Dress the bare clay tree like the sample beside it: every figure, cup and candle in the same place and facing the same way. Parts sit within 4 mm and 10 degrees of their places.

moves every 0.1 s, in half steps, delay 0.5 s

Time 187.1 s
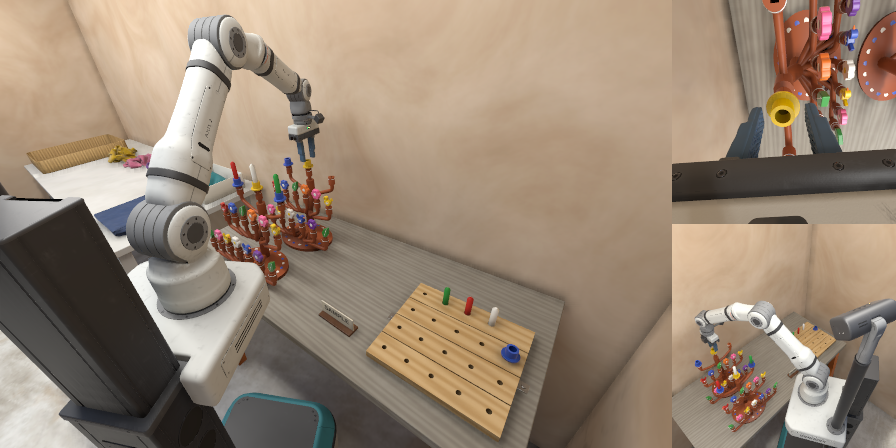C532 R468594514500600500438500421041e439497433

R564532415
R564530415
R565530416
R565528416
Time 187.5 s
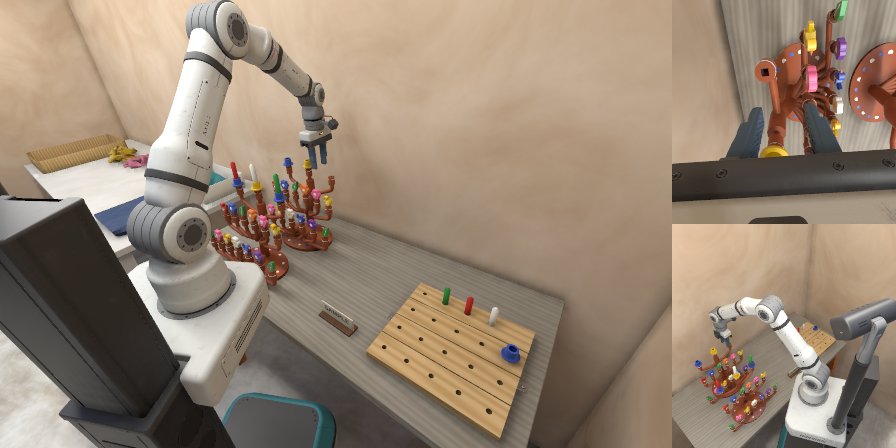C532 R480597499500600500439500421041e444492425

R564528415
R564530415
R564532415
R564532418498502499500
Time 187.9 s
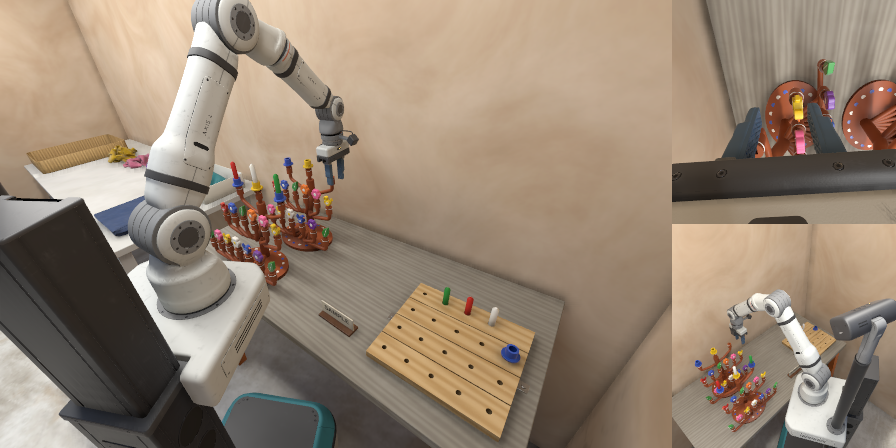C532 R494604480500600500438500422046e451490417

R563532417
R564534415
R565532416
R564532415
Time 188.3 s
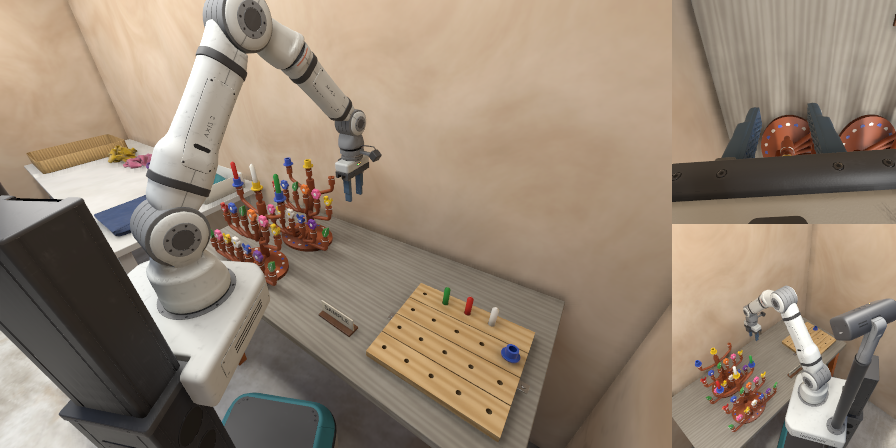C532 R509611461500600501438500422046e459490411

R563530417
R564530418
R565530416
R565530416
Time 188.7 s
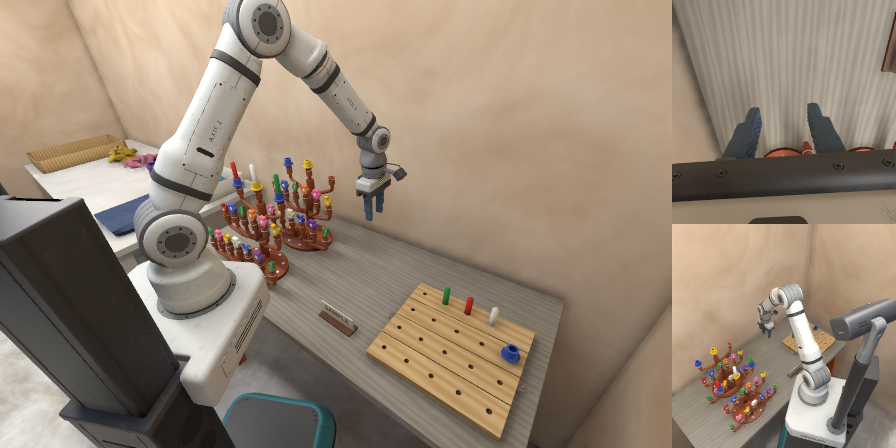C532 R523618443500600500437500422046e468493405

R565530416498502499500
R565532416
R564532418
R563532417
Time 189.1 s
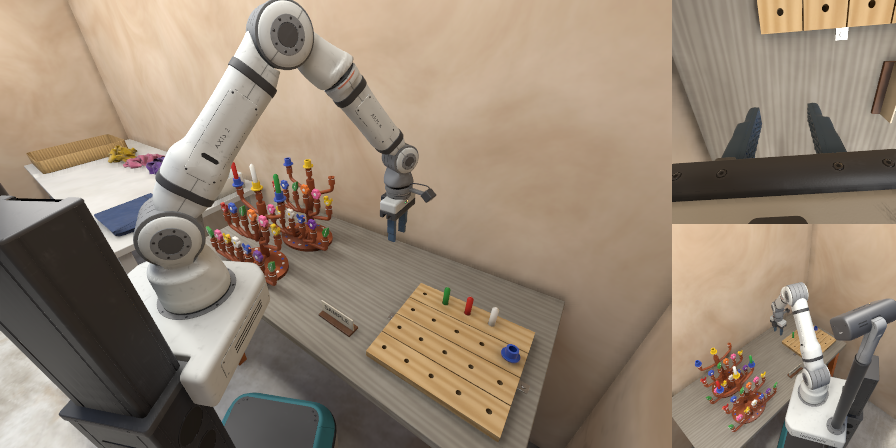C532 R537625425500600501437500422046e479498397

R564532415
R565532416
R565530416
R565528416
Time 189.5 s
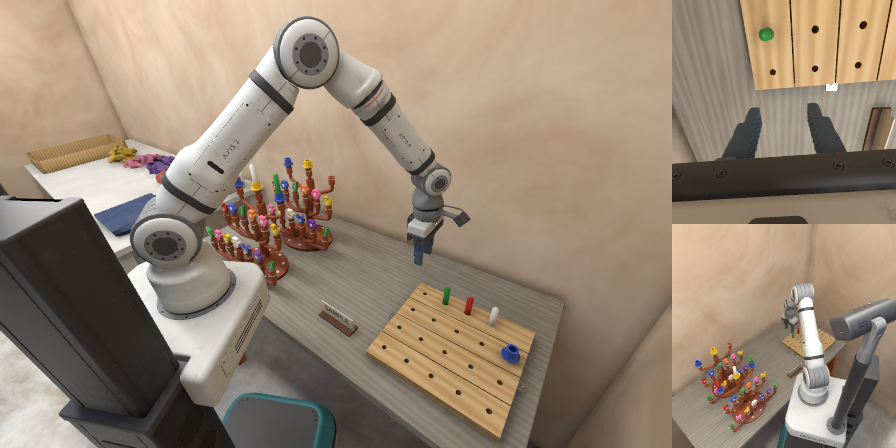C532 R552632406500600500437500423046e489505389

R565526416
R565526416
R562528418498502499500
R557532425
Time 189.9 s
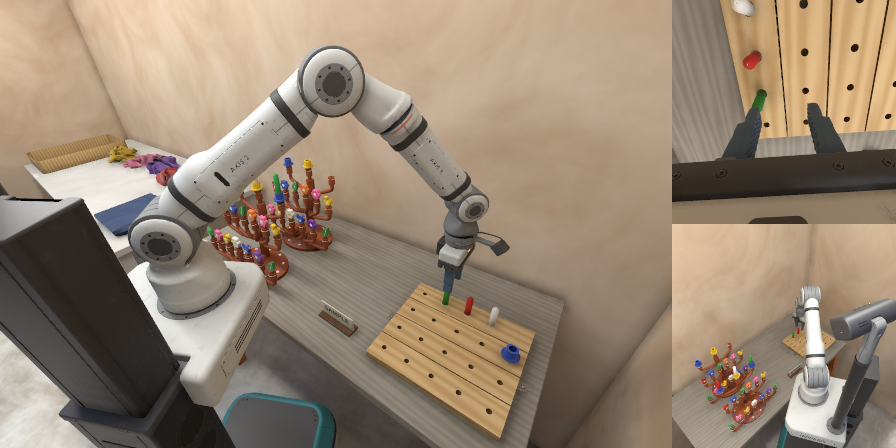C532 R566639388499600500437500423046e499515379

R543532444
R525530468
R510520488
hold
